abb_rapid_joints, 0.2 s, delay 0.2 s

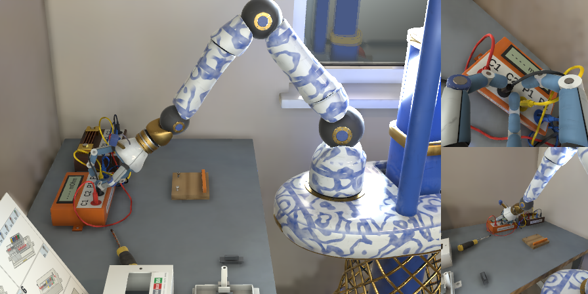R joints 22 32 10 115 -24 -22 100, 668 -93 84, 81 2 -58, 2 -100 0, 24, tips 0 -20 133, 17 10 133, -17 10 133. Torso joints 454. Base. Camera 690 1273 833, -22 -87 -44, -97 24 1
MoveAbsJ [21.9,32.1,10.0,115.2,-24.4,-21.6,100.0], vmax, fine, tool0;
g_MoveTo 23.9;
Set_thumb [0.0,-20.1,132.7];
Set_index [17.1,10.3,132.7];
Set_middle [-17.3,9.7,132.7];
Set_torso [454.1];
Set_base [0.0,0.0,0.0];

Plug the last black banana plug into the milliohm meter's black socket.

MoveAbsJ [25.7,23.5,12.3,121.6,-29.9,-19.9,105.3], vmax, fine, tool0;
g_MoveTo 31.5;
Set_thumb [0.0,-22.6,132.7];
Set_index [21.8,12.0,132.7];
Set_middle [-20.1,11.6,132.7];
Set_base [0.0,0.1,0.0];
